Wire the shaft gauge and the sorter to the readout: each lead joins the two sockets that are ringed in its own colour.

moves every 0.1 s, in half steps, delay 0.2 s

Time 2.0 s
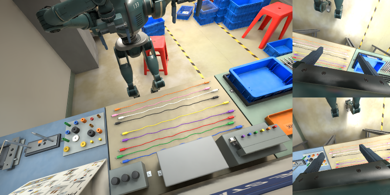C556 R450597398500600500596500527110e378563409 L536589421499600501596501528110e563548489

hold
B503501500
B512504499
B525507498
B538510497
B549513497
B557516496
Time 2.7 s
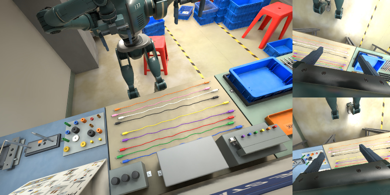C556 R453597392500600500596500527110e381563405 L539588415499600500596501527110e565548484

B561517495
B563518495
B563518496
B560517496
B554515496
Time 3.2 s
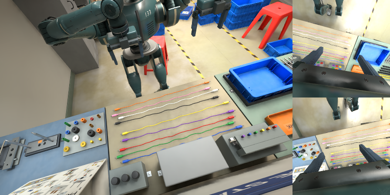C556 R470597362500600500597500525110e398563374 L556589383499600501597501526110e584548450

B545512496
B535509497
B523506498
B510503500
hold
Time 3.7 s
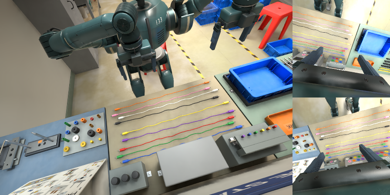C556 R479597343500600500597500524110e408563357 L566589363499600501597501525110e594548431

hold
hold
hold
hold
hold
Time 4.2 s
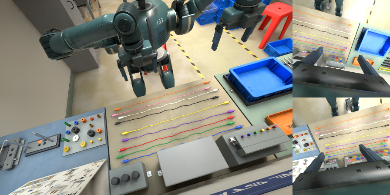C556 R480597342500600500597500524110e409563355 L567589362499600501597501525110e596548429

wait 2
L499500496498502502500
L498500491494506501500
L497502487489508502500
L493502482485512501500
L493500476481514502500e506502511
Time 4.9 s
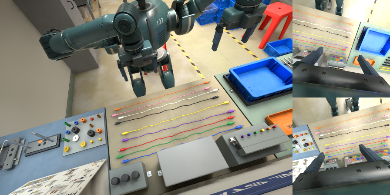C556 R480597342500600500597500524110e409563355 L567589361499600499597502523110e596549429

L489498471477518503500e505502513
L488496469473522503500e509504516
L487492465469524502500e511508515
L483488462465528501500e513510517
L480482457459530500500e513512517
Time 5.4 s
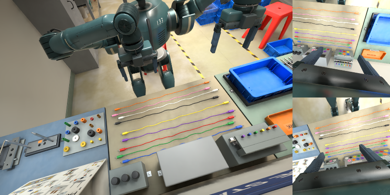C556 R480597342500600500597500524110e409563355 L564588354494598479600507506110e598550432

L476476456455534499500e514512519
L474468456452536496500e516514520
L477458452447538491500e517516518
L480448449440538484500e515518515
L487440444434536474500e516520513
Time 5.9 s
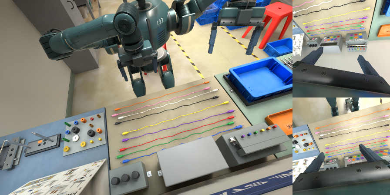C556 R480597342500600500597500524110e409563355 L559583344486585450597503478110e601552436

L493434444431532468500
L500432449432528462500
L503432456435526458500
L499432465438524455500
L491430474438524453500
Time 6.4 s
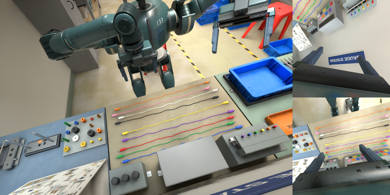C556 R480597342500600500597500524110e409563355 L556568330481549415582461459110e605557439

L480432486439524449500
L472436498437526447500
L464442509438528443500
L457452522439528441500
L449464532439528437500
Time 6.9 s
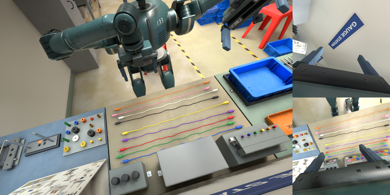C556 R480597342500600500597500524110e409563355 L552549325470503405540410484110e608563438

L443480541440530435500
L437496548442530433500
L429516557444534432500
L422536564447538428500e505512497
L417562569452542425500e504510491
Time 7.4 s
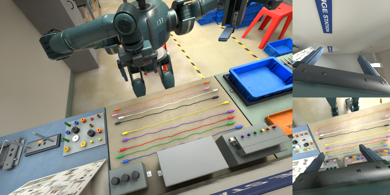C556 R480597342500600500597500524110e409563355 L537543335440482422486407533110e611569438

L420590574459548422500e501508486
L430612576465552420500e497502483
L448632575470554416500e496500481
L474642570474552415500e496500479
L501646564478550416500e496498481
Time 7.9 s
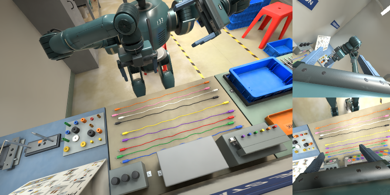C556 R480597342500600500597500524110e409563355 L519560351412505454459445573110e611571435

L528642555484548419500e494496480
L550634545488544420500e494498480
L569620532489538422500e494500480
L581604525491534425500e494500480
L591586516494530427500e494498480
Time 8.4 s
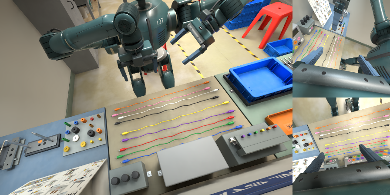C556 R480597342500600500597500524110e409563355 L520597367424564486473489596110e611571431

L596570509496526430500e493498482
L599552504497522432500e493498482
L596538501499518436500e495500485
L590522498499516443500e495500485
L584512497501512447500e497500487
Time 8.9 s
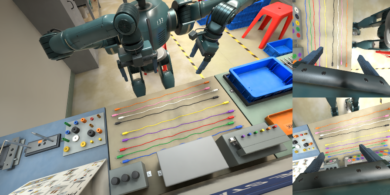C556 R480597342500600500597500524110e409563355 L544618371475597496498504600110e609571426

L576502495499508453500e496500489
L566496495499506457500e496500489
L558492497499504463500e496500491
L549490498500504467500e498500491
L541490498499502473500e497500493
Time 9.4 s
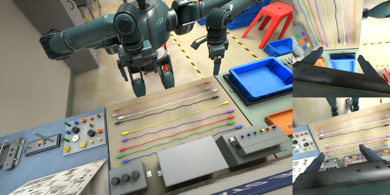C556 R480597342500600500597500524110e409563355 L565621370520598495510503599110e608571423

L531490498500502480500e497502493
L523492498499500484500
L515494499500500490500
L506496499499500494500
L502498500
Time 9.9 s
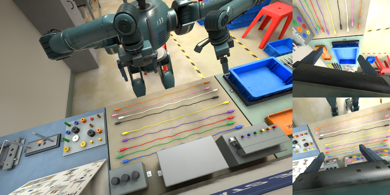C556 R480597342500600500597500524110e409563355 L575619369541591495512500599110e608572422

hold
hold
R494514491496508499460 L502510492500498498460e497494495
R486528481492516498460 L506520483500496498460e489486492
R474546468486526497460 L509532473499494494460e483478484
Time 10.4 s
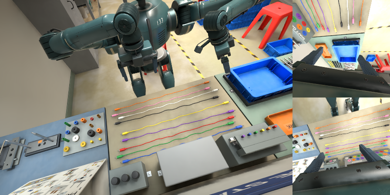C556 R480597342500600500597500524110e409563355 L576618369543590494512500599110e608571422

R468558459482536498460 L511540467500492492460e481484474
R463570452480542500460 L512550462500490492460e481498462
R460578447478546500460 L515556456500488492460
R456580444475548501460 L515556454498488489460
R456578444476548505460 L515554454498490489460
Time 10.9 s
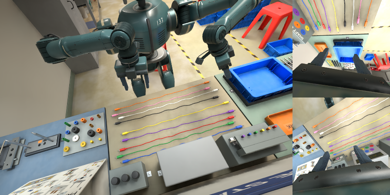C556 R473609333500599487600500499073e401567356 L578627363548588498506499600073e604568416

R456576444476548507465 L515552454498490489464
R458574445476548509500 L515552454500490490500
R456572444477548512500 L515548454500490490500
R457570442479548512500 L515546454500490492500
R457568442481548514500e533520480 L515544454500490492500
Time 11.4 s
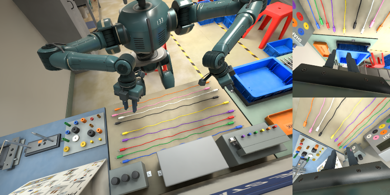C556 R462630318485594469590500456028e398574354 L582641351556583503496500600028e598574403

R457568442482548517500 L513544454500490490500
R457566442482546519500 L513542454500490490500
R457568442484546519500 L515544454500490490500
R458572445486546520500 L515548456500490490500
R460574447488544520500 L513552458502490490500
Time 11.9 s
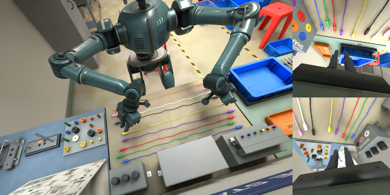C556 R450648303457584466563500422020e407581349 L586653339563577509486500599019e589582391

R468570459493536517500 L511554467502490492500
R479562471496526511500 L507550477501492496500
R491548486497516505500 L504542489
R497534495498508502500 L501530494498498500500
R498518498 L500516500
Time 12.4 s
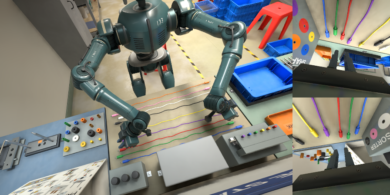C556 R441667291434572479530500405020e423597343 L590667329567572517476499597019e578595381

hold
hold
hold
R500504498500502500500 L506504501500498500500
R501510496500506500500 L512512502
